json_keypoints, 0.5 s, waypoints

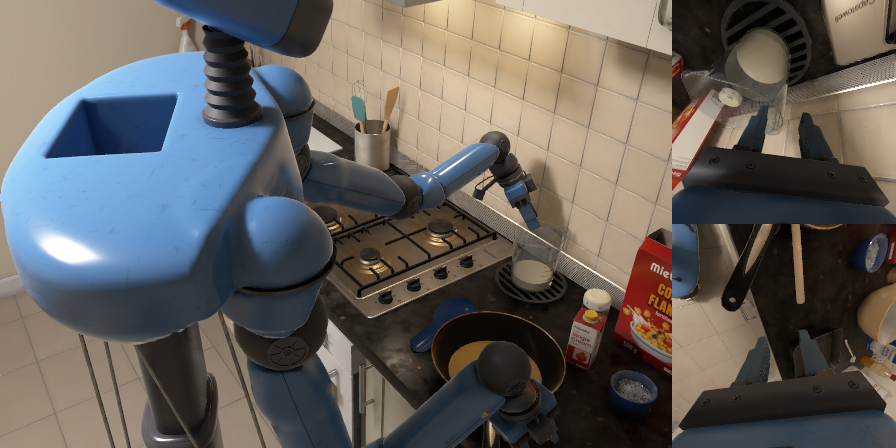R 473 -151 185, 39 10 -91, 82 40 40, 42. L 700 532 166, 48 -17 -86, 22 97 -7, 44. Base. Camera 108 -810 1066, 6 84 -55, 100 -8 -2
{"right": {"points": [425.8, -163.4, 295.0, 447.4, -163.7, 172.9, 498.6, -138.5, 197.8]}, "left": {"points": [641.6, 552.5, 268.8, 706.7, 563.0, 163.5, 692.7, 500.4, 168.3]}, "base": [0.0, 0.0, 0.000]}

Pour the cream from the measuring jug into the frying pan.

{"right": {"points": [425.8, -163.4, 294.9, 447.4, -163.9, 172.8, 498.6, -138.6, 197.7]}, "left": {"points": [662.6, 544.7, 230.8, 727.6, 555.1, 125.4, 713.6, 492.5, 130.2]}, "base": [0.2, -0.7, -0.001]}
